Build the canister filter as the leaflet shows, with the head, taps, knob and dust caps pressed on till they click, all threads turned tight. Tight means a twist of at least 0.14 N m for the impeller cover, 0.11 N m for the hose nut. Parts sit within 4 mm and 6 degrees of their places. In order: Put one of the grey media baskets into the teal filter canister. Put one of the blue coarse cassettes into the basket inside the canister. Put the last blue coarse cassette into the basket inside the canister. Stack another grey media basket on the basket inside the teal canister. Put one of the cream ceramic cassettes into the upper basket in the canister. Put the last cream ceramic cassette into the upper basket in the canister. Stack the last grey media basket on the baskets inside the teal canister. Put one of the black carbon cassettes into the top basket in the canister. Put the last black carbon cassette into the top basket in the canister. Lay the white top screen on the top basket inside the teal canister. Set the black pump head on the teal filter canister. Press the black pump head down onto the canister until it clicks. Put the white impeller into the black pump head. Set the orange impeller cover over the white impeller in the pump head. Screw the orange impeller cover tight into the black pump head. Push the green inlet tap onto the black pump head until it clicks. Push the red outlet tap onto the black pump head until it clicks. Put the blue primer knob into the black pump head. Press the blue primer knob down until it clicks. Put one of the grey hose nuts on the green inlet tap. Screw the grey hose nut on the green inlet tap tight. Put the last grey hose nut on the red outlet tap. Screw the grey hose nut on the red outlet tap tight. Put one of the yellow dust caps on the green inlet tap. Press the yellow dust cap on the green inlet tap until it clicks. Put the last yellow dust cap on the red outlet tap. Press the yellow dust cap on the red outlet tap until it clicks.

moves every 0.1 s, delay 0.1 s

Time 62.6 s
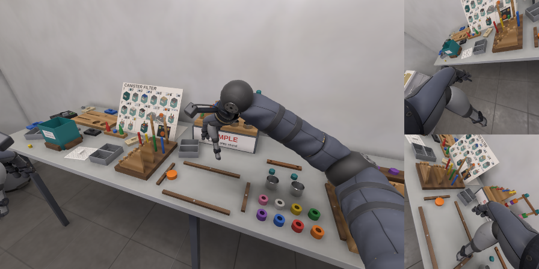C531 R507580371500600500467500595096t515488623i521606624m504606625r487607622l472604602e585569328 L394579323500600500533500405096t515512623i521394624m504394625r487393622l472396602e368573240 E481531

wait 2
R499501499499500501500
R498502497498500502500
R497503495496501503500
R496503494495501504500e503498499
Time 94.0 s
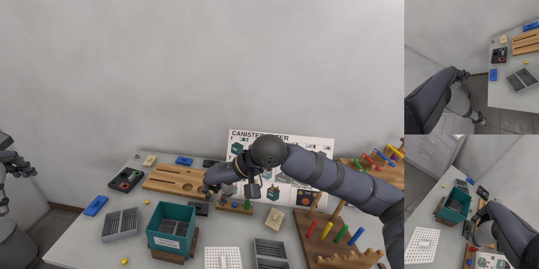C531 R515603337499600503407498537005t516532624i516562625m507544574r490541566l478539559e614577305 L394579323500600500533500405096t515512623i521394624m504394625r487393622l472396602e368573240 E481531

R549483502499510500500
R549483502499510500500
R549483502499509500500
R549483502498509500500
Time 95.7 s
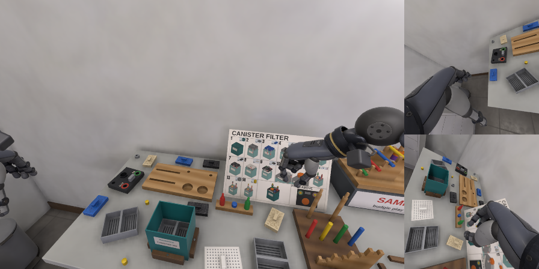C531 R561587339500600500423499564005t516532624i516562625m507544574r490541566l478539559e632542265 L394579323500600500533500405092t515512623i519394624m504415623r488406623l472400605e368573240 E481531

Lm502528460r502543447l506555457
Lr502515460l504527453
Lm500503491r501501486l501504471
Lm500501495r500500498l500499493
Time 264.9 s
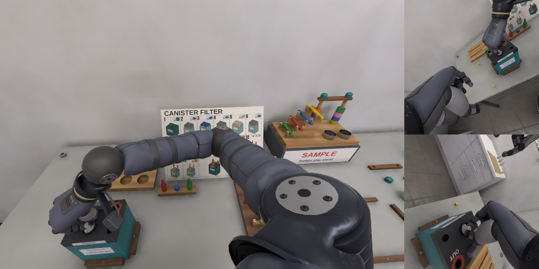C539 R427614302487597522418502443001t515535625i516557626m507545562r490543556l478541551e515587351 L398584254500600500515500401028t515483624i515423625m507456574r490460566l479461559e385568159 E451539

R500488500
R500483500
R500485500
R500491499
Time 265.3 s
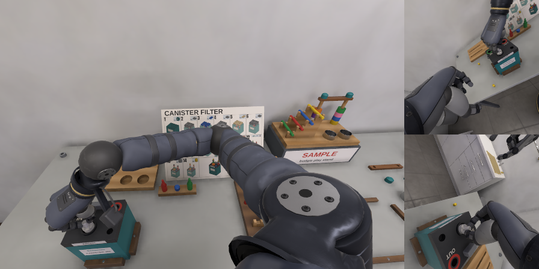C539 R427609302487597522418502444001t516535625i516557626m507545562r490543556l478541551e514584351 L398584254500600500515500401028t515483624i515423625m507456574r490460566l479461559e385568158 E451539

hold
hold
hold
R501501500
R501502500499499500500
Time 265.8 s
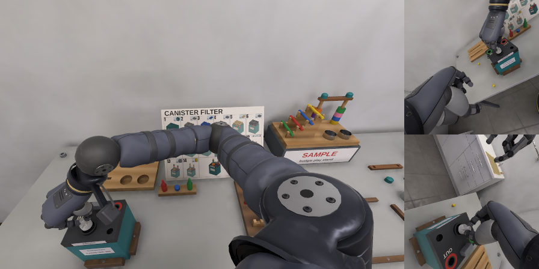C539 R427608302487597522418502443001t516535625i516557626m507545562r490543556l478541551e513584351 L398584254500600500515500401028t515483624i515423625m507456574r490460566l479461559e385568158 E451539

R501506500
R500511500
R500512500
R500511500
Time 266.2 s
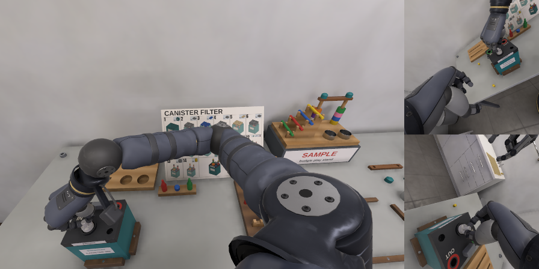C539 R427611302487597521418501443001t516535625i516557626m507545562r490543556l478541551e514586351 L398584254500600500515500401028t515483624i515423625m507456574r490460566l479461559e385568158 E451539

R501509500
R501506500
hold
hold
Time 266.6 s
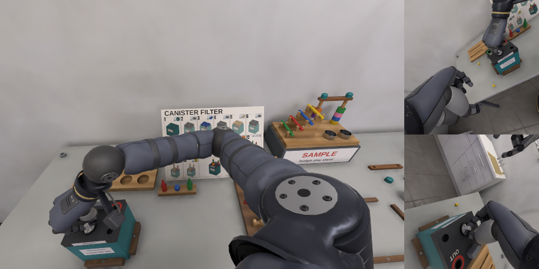C539 R427614302487597521418501443001t515535625i516557626m507545562r490543556l478541551e515587351 L398584254500600500515500401028t515483624i515423625m507456574r490460566l479461559e385568159 E451539

R500501501
hold
Rt501509497i502490497
Rt500503499i500497499
Rt500499500i500501500
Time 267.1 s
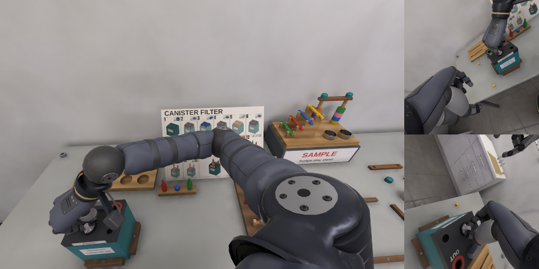C539 R427614302487597521418501443001t516535625i516557626m507545562r490543556l478541551e515587351 L398584254500600500515500401028t515483624i515423625m507456574r490460566l479461559e385568159 E451539

Rt500497500i500502500
R500499500t500496500i500504500
R501489501t500494500i499505500
R504478503499501500500t500490501i499510500m500499505r500498504l500500503
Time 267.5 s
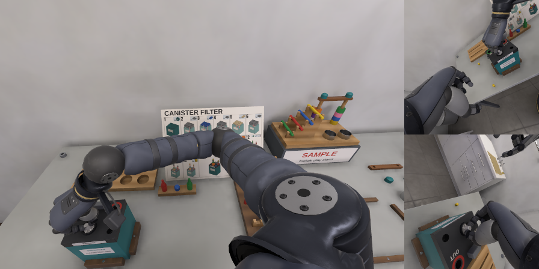C539 R427614302487597521418501443004t516534624i516559626m507545562r490543556l478541551e515586351 L398584254500600500515500401028t515483624i515423625m507456574r490460566l479461559e385568158 E451539

R514473510499505499500t500494500m500499504r500499504l500499503e511482510
R526475519498508499500i500504500m500499507r500498507l501498506
R535481526497511499500t499500500m500500503l500499503
R539486530496512498500i500499500m500498505r500500504l500500503
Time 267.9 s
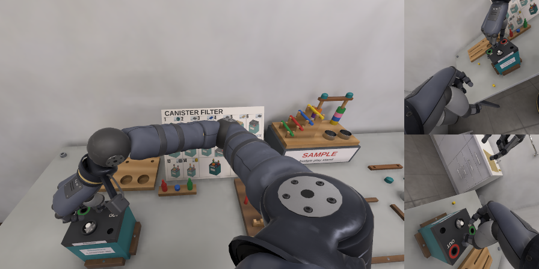C539 R435603308489597520413501450014t516527624i515568626m507544568r490541562l478540556e526580355 L398584254500600500515500401028t515483624i515423625m507456574r490460566l479461559e385568159 E451539

R540488531496512498500m499499504r500500502l500500502
R539489530496513498500r500500502
R539489529496513498500m500500502
R540488530496512499500m500501502r500500502l501500501
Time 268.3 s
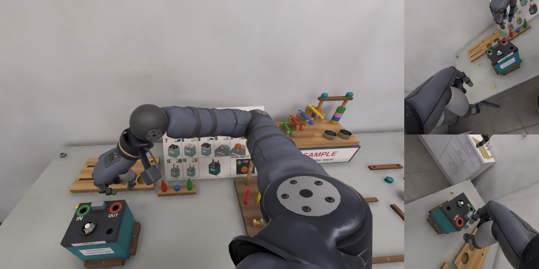C539 R453598321495599515405500468013t515527625i515567626m506543572r490541565l478540558e548573356 L398584254500600500515500401028t515483624i515423625m507456574r490460566l479461559e385568158 E451539

R540488530496512499500
R540488531496513499500
R540489531496513499500l500499501
R540488530496512499500
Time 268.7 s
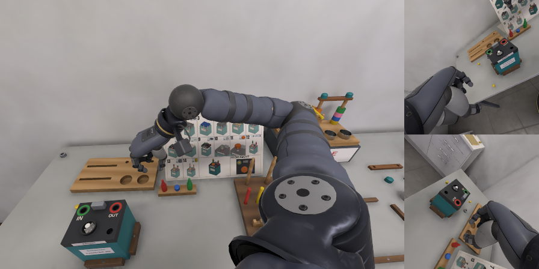C539 R470592335498600510401500487013t515527625i515567626m506543574r490541566l479540559e573563349 L398584254500600500515500401028t515483624i515423625m507456574r490460566l479461559e385568158 E451539

R540488530496512499500
R539488530496513500500
R537490528496512500500
R533491525497510500500e526479472
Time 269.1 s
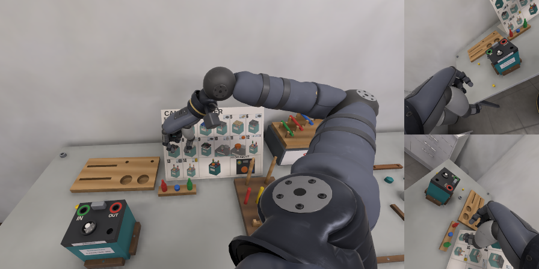C539 R488587347500600503400500506013t515527625i515567626m506544574r490541566l478539560e592548335 L398584254500600500515500401028t515483624i515423625m507456574r490460566l479461559e385568158 E451539

R526492520498508500500e518488479
R519494515498506500500
R510498508499503500500
R503500503
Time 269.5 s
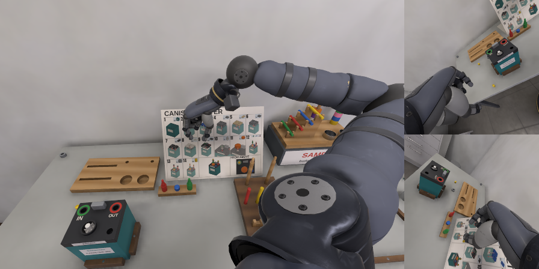C539 R498584355499600500401499517013t515527625i515567626m506544574r490541566l478539560e597544328 L398584254500600500515500401028t515483624i515423625m507456574r490460566l479461559e385568158 E451539

hold
hold
B500500501
B500500507
B500500520
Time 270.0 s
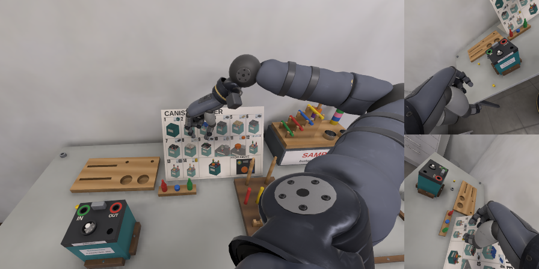C539 R498584356499600500401499517013t515527625i515567626m506544574r490541566l478539560e597544328 L398584254500600500515500401028t515483624i515423625m507456574r490460566l479461559e385568158 E451539

B500500535
B500500548
R498499499 L498500498 B500500558
L499500498 B500500565
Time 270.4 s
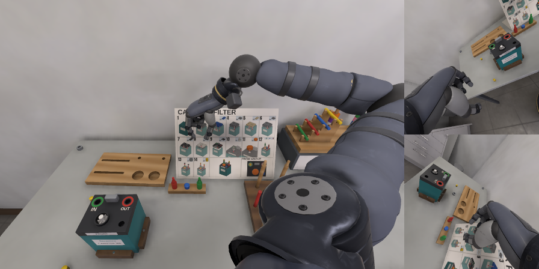C539 R498585356499600500401499517013t515527625i515567626m506544574r490541566l478539560e595545330 L398584254500600500515500401028t515483624i515423625m507456574r490460566l479461559e387568155 E451539

B500500570
R500500499 B500500573
B500500572
B500500568
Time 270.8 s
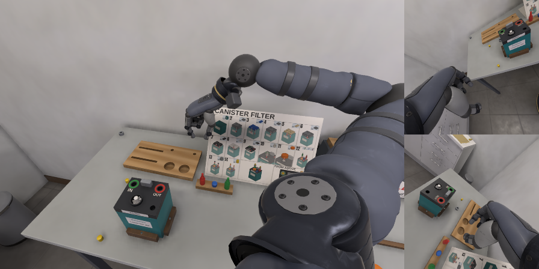C539 R498584355499600500401499517013t515527625i515567626m506544574r490541566l478539560e594545331 L398584254500600500515500401028t515483624i515423625m507456574r490460566l479461559e387568155 E451539

R500500500 B500500562
B500500553
B500500542
B500500528
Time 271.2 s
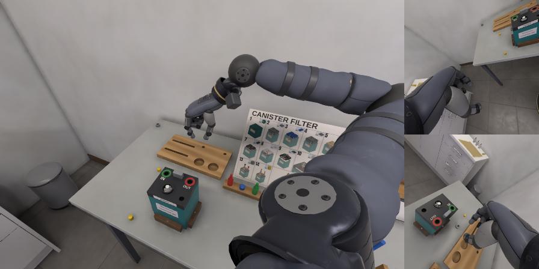C539 R498584356500600500401500517013t515527625i515567626m506544574r490541566l478539560e596545330 L398585254500600500515500401028t515483624i515423625m507456574r490460566l479461559e386568156 E451539

R502500500 L501500501 B500500514
L501500502 B504500504
R502500501 B514500500
B526500499
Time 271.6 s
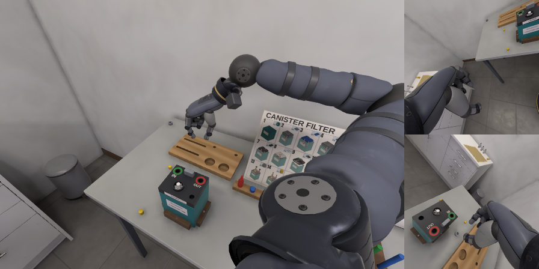C539 R498584356499600500401499516013t515527625i515567626m506544574r490541566l478539560e596544330 L398584254500600500515500401028t515483624i515423625m507456574r490460566l479461559e383568160 E451539

B539500499
B549500499
B557500500
B561500500
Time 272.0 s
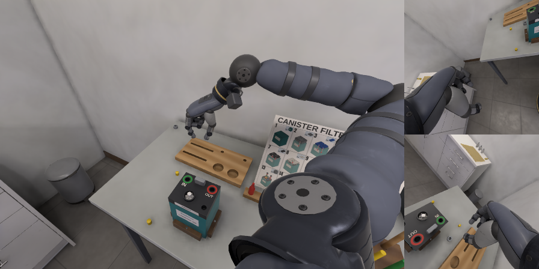C539 R499584356499600500401499517013t515527625i515567626m506544574r490541566l478539560e595544330 L398585254500600500515500401028t515483624i515423625m507456574r490460566l479461559e383568161 E451539

B562500500
B560500500
B555500500
B548500500
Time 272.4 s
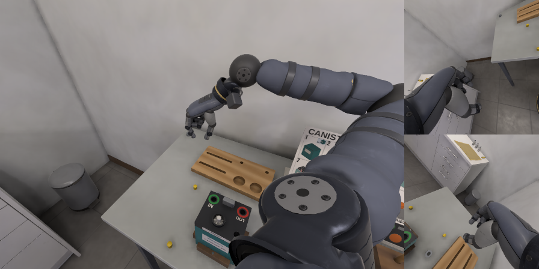C539 R499585356500600500401500517013t515527625i515567626m506544574r490541566l478539560e596544329 L398585254500600500515500401028t515483624i515423625m507456574r490460566l479461559e383568160 E451539

B538500500
B526500500
B512500499
B502500497
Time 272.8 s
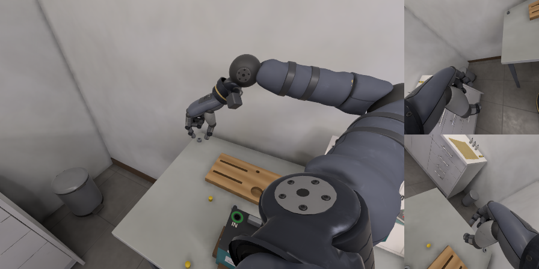C539 R499585355500600500401500517013t515527625i515567626m506544574r490541566l478539560e598544327 L398585254501600499515499401028t515483624i515423625m507456574r490460566l479461559e386568158 E451539

B499500490
B499500480
R500500501500501500500 B500500470
B500500462
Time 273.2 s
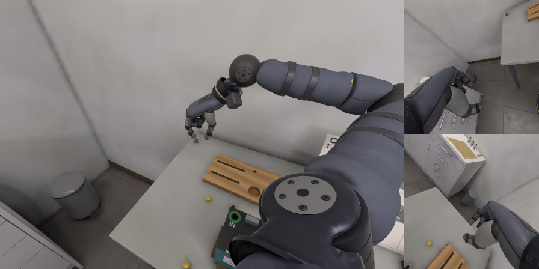C539 R498584356500600500401499517013t515527625i515567626m506544574r490541566l478539560e599544327 L398584254500600500515500401028t515483624i515423625m507456574r490460566l479461559e384568161 E451539

L500500502500501500500 B500500455
B500500447
R502500499 B500500440
B500500434
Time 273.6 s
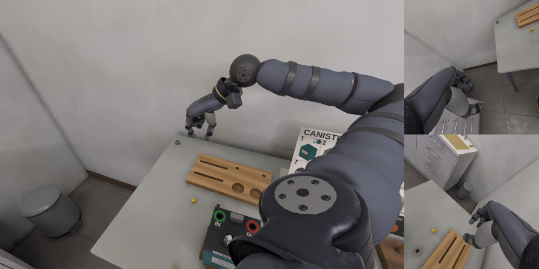C539 R499584356500600500402500517013t515527625i515567626m506544574r490541566l478539560e600544326 L398584254500600500515500401028t515483624i515423625m507456574r490460566l479461559e384568162 E451539

L500500501 B500500430
R500500500 B500500426
B500500422
B500500420
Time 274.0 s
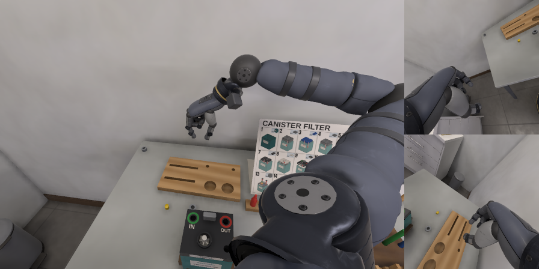C539 R499585356500600500402500517013t515527625i515567626m506544574r490541566l478539560e601544325 L398585255500600500515500401028t515483624i515423625m507456574r490460566l479461559e383568163 E451539

B500500419
R501500500 B500500419
L500500500 B500500420
B500500423
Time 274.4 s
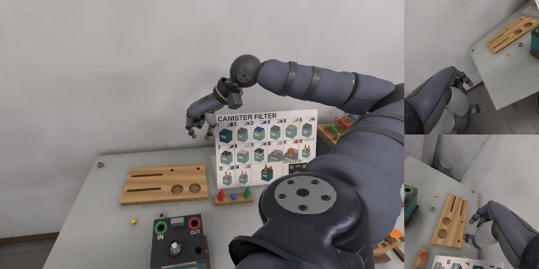C539 R499585356500600500402500517013t515527625i515567626m506544574r490541566l478539560e601544324 L398584255500600500515500401028t515483624i515423625m507456574r490460566l479461559e383568163 E451539

B500500426
B500500431
B500500436
B500500442
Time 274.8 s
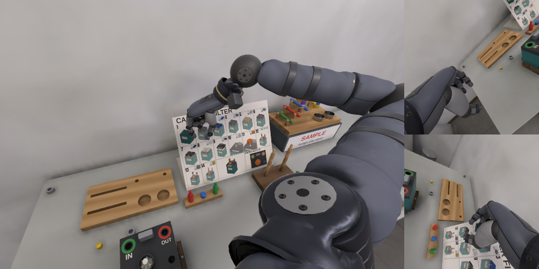C539 R499585356499600500402499517013t515527625i515567626m506544574r490541566l478539560e600544325 L398584255500600500515500401028t515483624i515423625m507456574r490460566l479461559e383568162 E451539

R499499499 B500500449
L500500499 B500500457
R499500500 B500500465
R499500500 L499500499 B500500473
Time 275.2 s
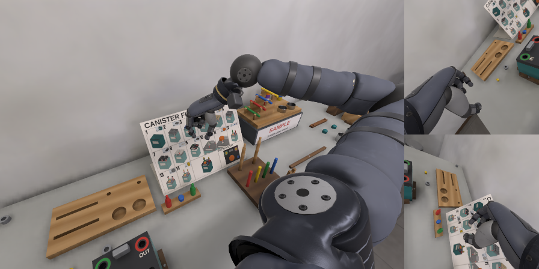C539 R499584356499600500402499517013t515527625i515567626m506544574r490541566l478539560e599544326 L398584254500600500515500401028t515483624i515423625m507456574r490460566l479461559e384568160 E451539

L499500499 B500500482
R499500499 L499500498 B500500492
B495500498
B482500501
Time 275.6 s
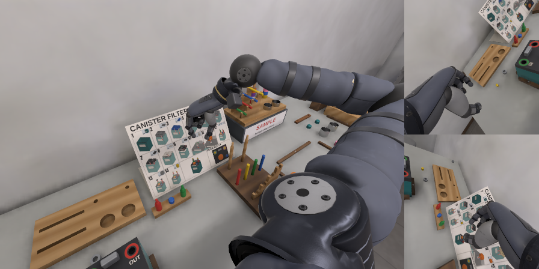C539 R499585355499600500402499517013t515527625i515567626m506544574r490541566l478539560e598544327 L398584254500600500515500401028t515483624i515423625m507456574r490460566l479461559e386568158 E451539

B466500501
B454500500
B447500500
B445500500
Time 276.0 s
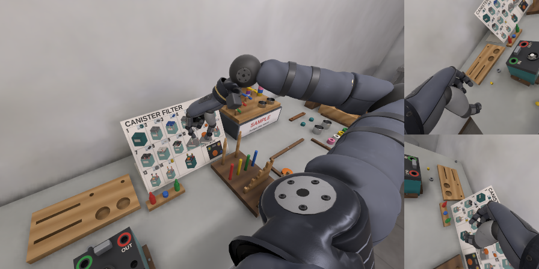C539 R499585355500600500402500517013t515527625i515567626m506544574r490541566l478539560e600544326 L398585254500600500514500401028t515483624i515423625m507456574r490460566l479461559e388568156 E451539

B449500500
B459500500
B474500500
R497501503 B489500500
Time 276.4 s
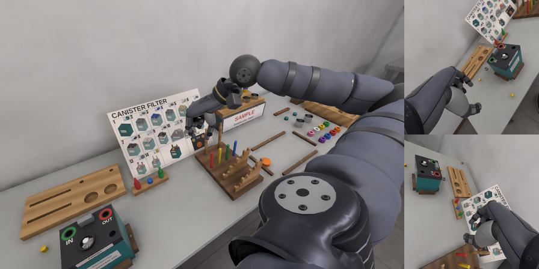C539 R498584356499600501402499517013t515527625i515567626m506544574r490541566l478539560e597544328 L398584254500600500515500401028t515483624i515423625m507456574r490460566l479461559e385568158 E451539

hold
hold
hold
hold
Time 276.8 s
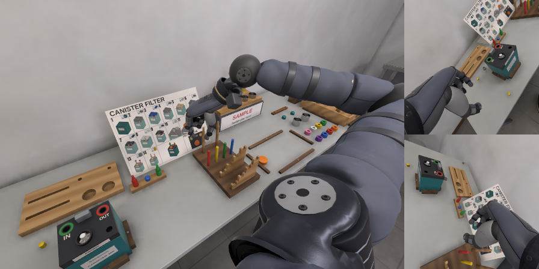C539 R499585355500600500402500517013t515527625i515567626m506544574r490541566l478539560e598544327 L398585254500600500515500401028t515483624i515423625m507456574r490460566l479461559e386568157 E451539

hold
R510505504500503500500t500493500i499507500
R519511511500506500500t500484500i499515500
R529516516500509500500t501484500i500516500
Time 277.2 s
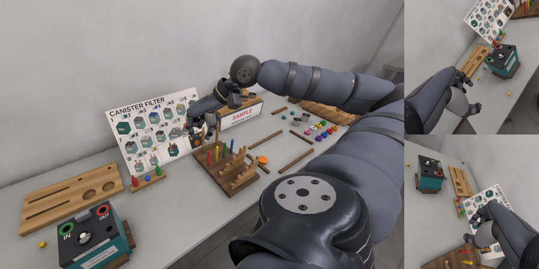C539 R501586357500600500402500520018t515524625i515570626m506544574r490541566l478539560e600542324 L398584254500600500515500401028t515483624i515423625m507456574r490460566l479461559e385568158 E451539

R537519519500511500500
R541521520500512500500
R541521521500513500500
R541522521500513500500t500499500
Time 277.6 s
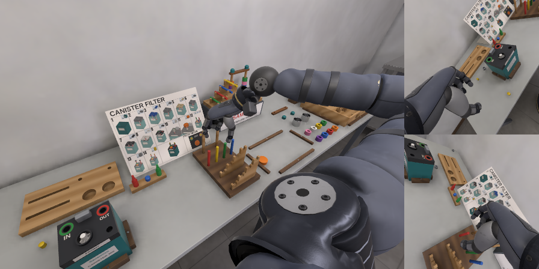C539 R517595365499600500407499537038t515510625i515584626m506544574r490541566l478539560e606537313 L398584254500600500515500401028t515483624i515423625m507456574r490460566l479461559e385568158 E451539

R541522521501513500500
R541521521501513499500
R541521521500513499500
R541522521500513500500
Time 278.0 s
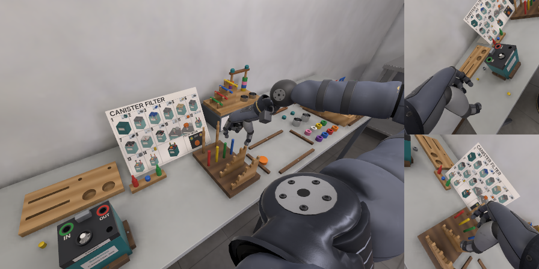C539 R535604375500600500416499554039t515509625i515584626m506544574r490541566l478539560e608535306 L398584254500600500515500401028t515483624i515423625m507456574r490460566l479461559e385568158 E451539

R541522522500513500500
R541522522500513499500
R541522521500512499500
R540524520500512500500
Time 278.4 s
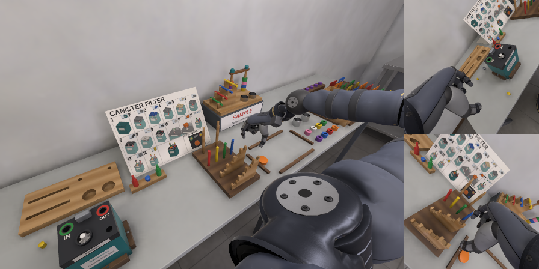C539 R554614384500600500428500570039t515509625i515584626m506544574r490541566l478539560e609537305 L398584254500600500515500401028t515483624i515423625m507456574r490460566l479461559e385568158 E451539

R537527519501512500500
R532533516501510499500
R526539513500508499500
R517541509500505500500
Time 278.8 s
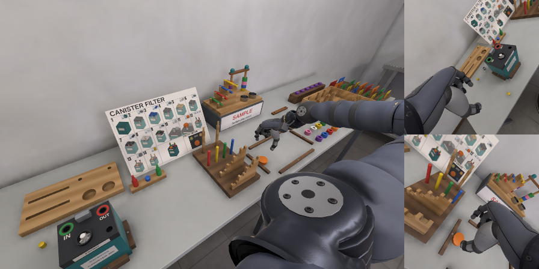C539 R569627392500600500441500580039t515509625i515584626m506544574r490541566l478539560e609544309 L398584254500600500515500401028t515483624i515423625m507456574r490460566l479461559e385568158 E451539

R509540505501503500500
R504533502
R501524501
R500513500
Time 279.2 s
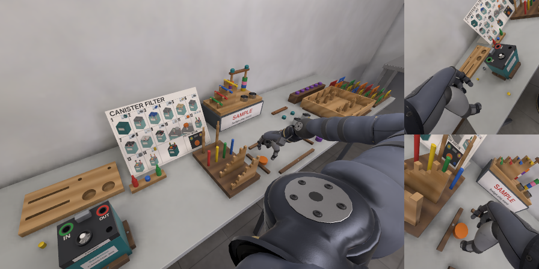C539 R572643394499600500444499583039t515509625i515584626m506544574r490541566l478539560e608551313 L398584254500600500515500401028t515483624i515423625m507456574r490460566l479461559e385568158 E451539

hold
hold
hold
R499508500
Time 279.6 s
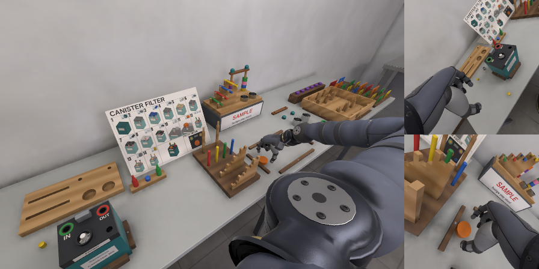C539 R573645394500600501444499583039t515509625i515584626m506544574r490541566l478539560e608552314 L398584254500600500515500401028t515483624i515423625m507456574r490460566l479461559e385568158 E451539

R498517500499501499500
R497517500
R499512500
R499506500
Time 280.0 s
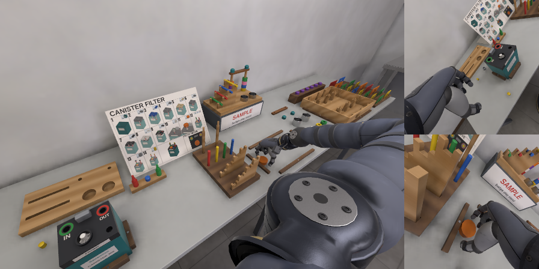C539 R572652394501600500444500583039t515509625i515584626m506544574r490541566l478539560e606554316 L398584254500600500515500401028t515483624i515423625m507456574r490460566l479461559e385568158 E451539

hold
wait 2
Rt500503500i500497500
Rt500504500i500496500
hold
